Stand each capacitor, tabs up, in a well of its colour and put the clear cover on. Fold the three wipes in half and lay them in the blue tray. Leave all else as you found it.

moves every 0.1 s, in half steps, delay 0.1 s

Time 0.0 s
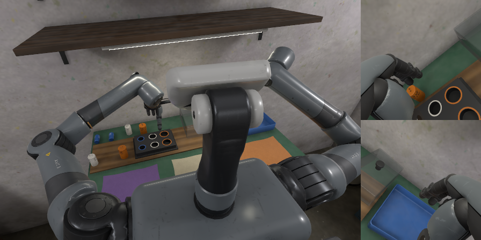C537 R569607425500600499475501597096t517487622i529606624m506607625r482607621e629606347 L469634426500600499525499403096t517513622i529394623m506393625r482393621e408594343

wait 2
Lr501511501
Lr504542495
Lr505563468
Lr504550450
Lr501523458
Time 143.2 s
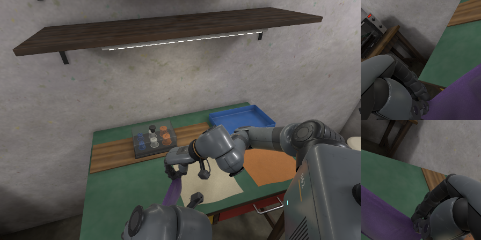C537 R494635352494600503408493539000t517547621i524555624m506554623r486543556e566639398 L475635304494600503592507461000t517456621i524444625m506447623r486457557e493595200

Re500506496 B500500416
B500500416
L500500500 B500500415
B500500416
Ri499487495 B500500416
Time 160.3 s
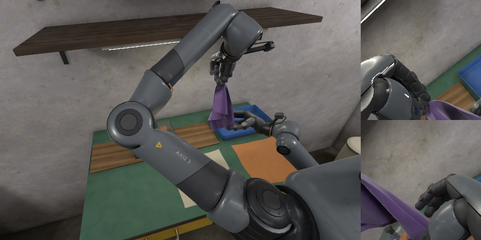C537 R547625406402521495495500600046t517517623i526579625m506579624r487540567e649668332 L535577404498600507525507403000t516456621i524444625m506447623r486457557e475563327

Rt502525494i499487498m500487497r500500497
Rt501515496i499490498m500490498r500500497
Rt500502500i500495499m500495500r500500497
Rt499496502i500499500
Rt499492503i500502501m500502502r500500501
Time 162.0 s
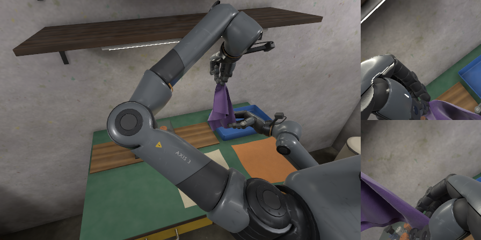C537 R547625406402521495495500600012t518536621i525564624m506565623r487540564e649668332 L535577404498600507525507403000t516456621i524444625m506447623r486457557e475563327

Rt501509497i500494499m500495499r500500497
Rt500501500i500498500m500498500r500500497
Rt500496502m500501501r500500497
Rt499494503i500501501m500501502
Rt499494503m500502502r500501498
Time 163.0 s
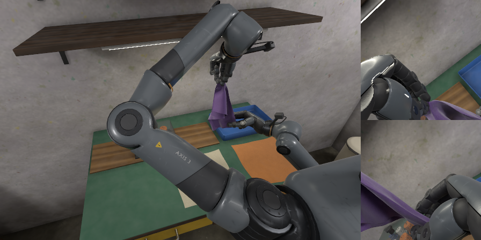C537 R547625406402521495495500600008t517536623i525560624m506561625r487541559e649668332 L535577404498600507525507403000t516456621i524444625m506447623r486457557e475563327

Rr500499503
hold
Rr500500502
hold
hold
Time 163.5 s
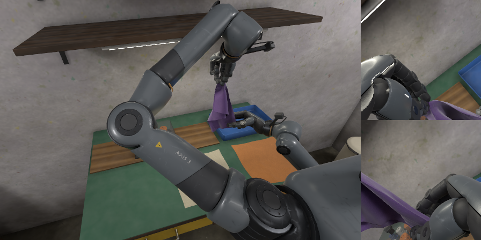C537 R547625406402521495495500600009t517535624i525560624m506561625r487540564e649668332 L535577404498600507525507403000t516456621i524444625m506447623r486457557e475563327

Rr500500501
hold
hold
hold
hold
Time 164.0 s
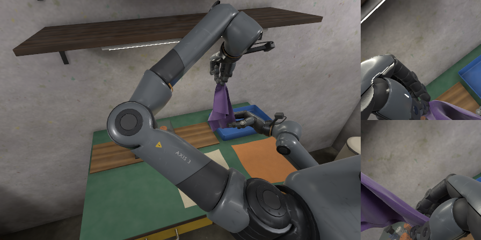C537 R547625406402521495495500600009t517535624i525560624m506561625r487541565e649668332 L535577404498600507525507403000t516456621i524444625m506447623r486457557e475563327

hold
Rm500499500
Rt501507498i500496500m500496499
Rt502516494i499492498m500492497r500500498
Rt503523490i499488496m500489495r500500497
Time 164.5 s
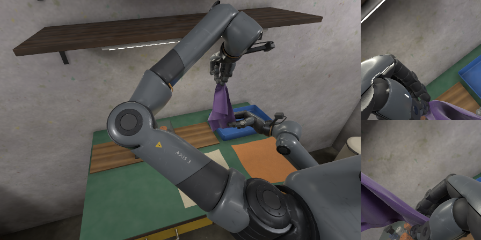C537 R547625406402521495495500600003t517539623i525558624m506559624r487541565e649668332 L535577404498600507525507403000t516456621i524444625m506447623r486457557e475563327

Rt502519491i499490496m500491495
R503500501501500497500m500492496r500500497 L500502500
R505502502r500500497
R512502505502500495500 L503506501
R519502506502500490500i499489496r500501497 L505510502
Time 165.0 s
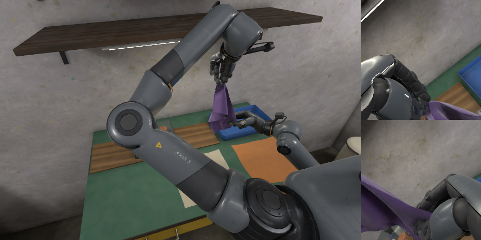C537 R548625406403522495495500600000t517544621i524557624m506555622r487541560e649668332 L535577404498600507525507403000t516456621i524444625m506447623r486457557e475563327

R527502509502498486500 L507516505
R533504513503498483500r500501498 L507520505
R539506516504498480500t503518492r500501499 L510524506
R545508518505498475500r500501499 L512528507
R549506518506496472500 L512532507
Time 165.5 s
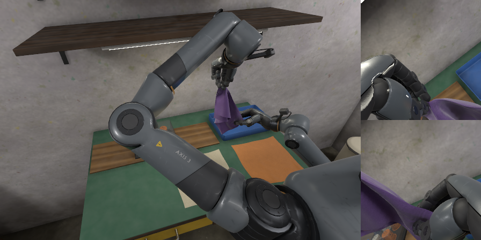C537 R557627409407537495494498600000t517544621i524557624m506555622r487542557e657665338 L537583405498600507525507403000t516456621i524444625m506447623r486457557e475564328

R550504520505496473500m500492497 L515534508
R550504520505498473500 L515534508
R548504521506498472500 L515536508
R548504521506496472500i499488496m500492496 L515538508
R547502519505496471500 L516538510
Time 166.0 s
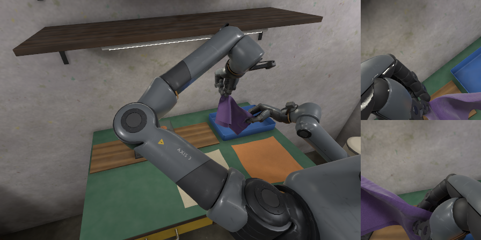C537 R571629415420560495490495599000t517544621i524557624m506555623r486543557e669658347 L541592408498600507525507403000t516456621i524444625m506447623r486457557e475567331

R547500519505498471500 L518538509
R546500520506498472500t503519491m500492496e536462527 L520538508
R543502519505496473500 L521540510
R543500519505496473500 L521542510
R543498519506498472500 L521542510
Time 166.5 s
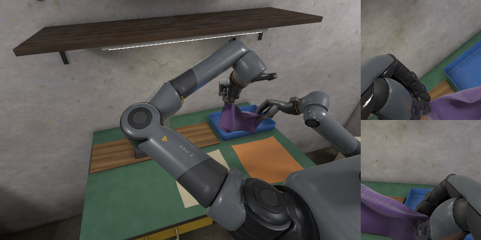C537 R584630420438579496485493599000t517543621i524557624m506555623r486543557e678648354 L546603410498600507525507403000t516456621i524444625m506447623r486457557e477570336

R540498518505498471500 L521542512
R539498516505498471500 L523542511
R539498516506496472500 L523544511
R538498517506496472500 L526544512
R533498517505498473500 L528542511
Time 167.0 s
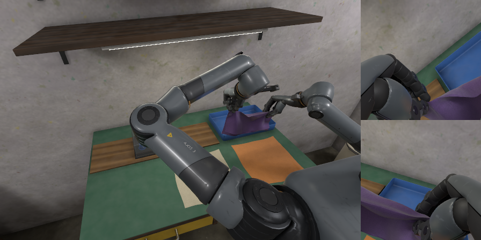C537 R597630426464593500480492598000t517543621i524557624m506555623r486543557e685637361 L553616414498600507525507403000t516456621i524444625m506447623r486457557e481575343

R529498514504498476500 L525538510
R526498512503498479500 L522534509
R521498510505498482500 L519528506
R517498507505498487500 L514522506
R511498504502500490500 L509516505
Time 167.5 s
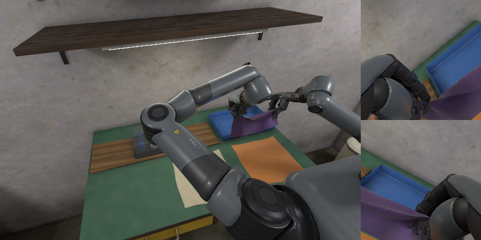C537 R605630429481598503477493597000t517543621i524557624m506555623r486543557e687631364 L559625416498600507525507403000t516456621i524444625m506447623r486457557e485578348

R505498502501500493500 L508512503
R504500503
L500502500
hold
hold
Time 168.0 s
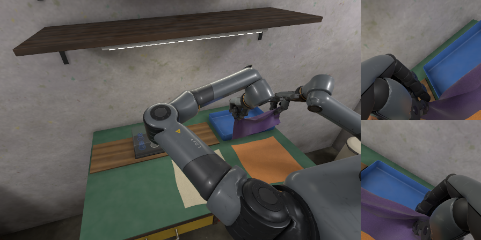C537 R606630430485599503476493597000t517543621i524557624m506555623r486543557e688630364 L560627417498600507525507403000t516456621i524444625m506447623r486457557e486579349

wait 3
R499500503 L500500504
R500502509 L500500509
R498504519502500499500 L499502516
R497504526 L498504523502500499500
R498506532504500498500 L496508533503500501500
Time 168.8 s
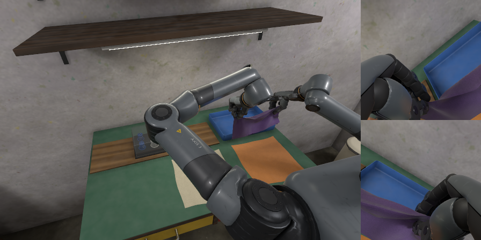C537 R606631433485599504476493597000t517543621i524557624m506555623r486543557e687629366 L559627420498600507525507403000t516456621i524444625m506447623r486457557e487579350

R497508539 L495508540503500501500
R495510549504500500500 L494508547503500501500
R495512554504500500500 L494510552503500501500
R496512555504500500500 L496510555504500500500
R494512556506502499500 L496510555
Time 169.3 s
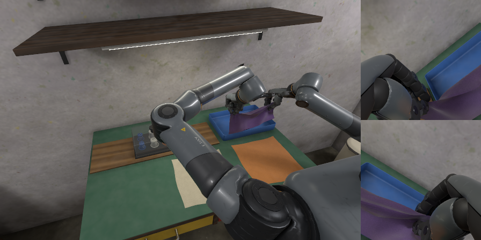C537 R605633445486599507476490597000t517543621i524557624m506555623r486543557e683629369 L558629432497600509525509404000t516456621i524444625m506447623r486457557e490581353

R494512556506502499500 L494510556504500500500
R494512556506500499500 L494510555
R494512556506500499500 L492512555504500500500
R492514555 L492512555505500502500
R490514556506502499500 L489514555505500502500
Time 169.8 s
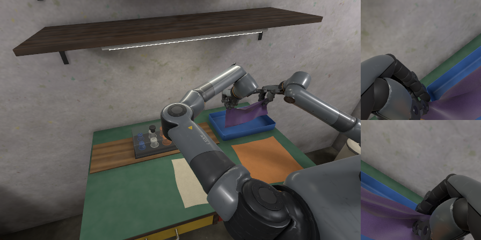C537 R603637461487599511476486596000t517543621i524557624m506555623r486543557e677629374 L556633447497599512525512404000t516456621i524444625m506447623r486457557e496584357

R489514555507500501500 L489512555505500502500
R489514555507500501500 L489514555504500500500
R489516555506502499500 L489512555504500500500
R490516556508502498500 L487514555505500502500
R487514555 L489514555507500501500
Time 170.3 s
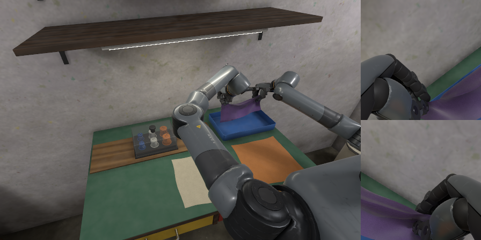C537 R600642478488598517477481595000t517543621i524557624m506555623r486543557e667628381 L553637464495599516525516404000t516456621i524444625m506447623r486457557e505588362

R489514555506500499500 L489514555
R489516555506500499500 L489514555504500500500
R491520549506500499500 L491520549505500502500
R492528542506500499500 L492526542
R495538529508502498500 L494538528
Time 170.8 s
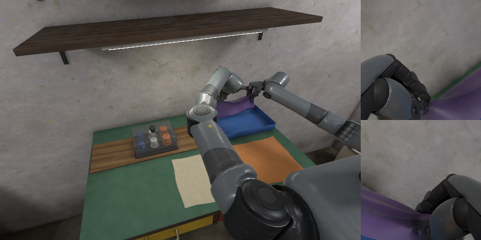C537 R598647492489597521476477594000t517543621i524557624m506555623r486543557e658626385 L550642478495598519524520405000t516456621i524444625m506447623r486457557e517592366

R495544516 L498546514
R502546499505500497500e505516488 L502550495
R504542485506500499500 L505546479
R507540474506500499500 L506544468502500499500
R506538468506500499500 L509544464
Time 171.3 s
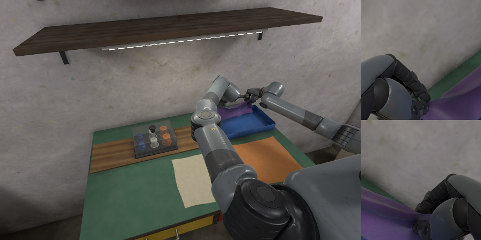C537 R598658492491596526477473593000t517543621i524557624m506555623r486543557e658629383 L550654477495598520524520405000t516456621i524444625m506447623r486457557e518596366

R507536470505500497500 L510544462
R507536470504500498500 L510542462
R509530469504500500500 L508536462
R510526471 L511532463
R506522472503500501500 L510528466
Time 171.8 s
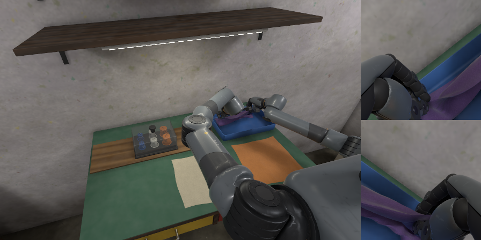C537 R600667483492595530476468592000t517543621i524557624m506555623r486543557e664638376 L553665467495598520525521405000t516456621i524444625m506447623r486457557e510599364

R505520475 L509526469
R506518477502500499500 L506522472e485514492
R505514479 L507520474e488514493
R504512480501500502500 L506518477e491506495
R504510485501500502500 L505514482
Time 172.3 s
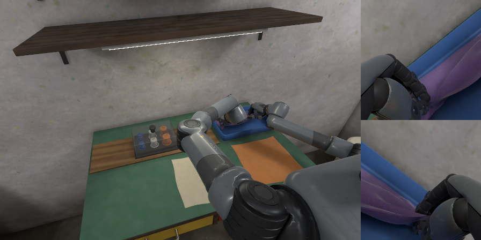C537 R601672477492594532476467591000t517543621i524557624m506555623r486543557e668642370 L555671459495598520524521405000t516456621i524444625m506447623r486457557e506602362

R505510487 L504512485
R503506492502500499500 L503510487
R501506493 L503508492
R500504496 L502504495
R501502497
